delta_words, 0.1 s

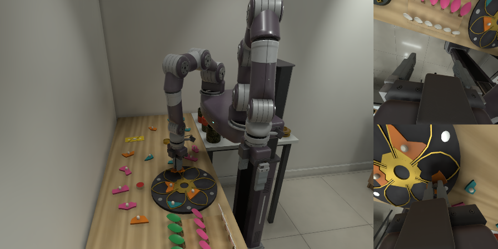R -45 711 949, 0 100 1, -70 -1 71, 12. L 202 477 591, 0 100 0, -25 0 97, 94. Base. Camera 1574, 0 45 89, 100 0 0

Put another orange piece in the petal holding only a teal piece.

R right 2 down 1 near 63 cw 11 close 4 L right 0 B500500500
